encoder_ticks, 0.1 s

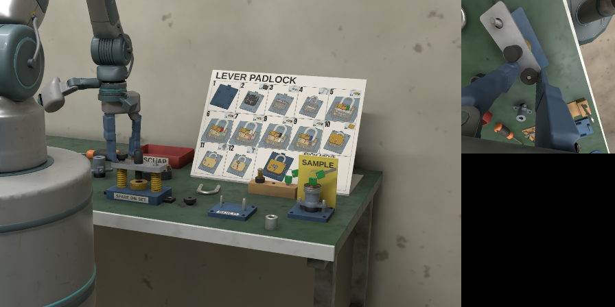R joints -18 37 119 -1 24 -38, 477 140 101, 0 -1 -100, -83 55 0, 35. Torso joints 248. Base. Camera -743 -943 518, 82 51 -25, 53 -85 1
1848,2466,3400,2040,2325,1613,35,248,0,0,2048

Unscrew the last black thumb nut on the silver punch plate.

1849,2467,3397,2044,2324,1694,24,248,0,0,2048
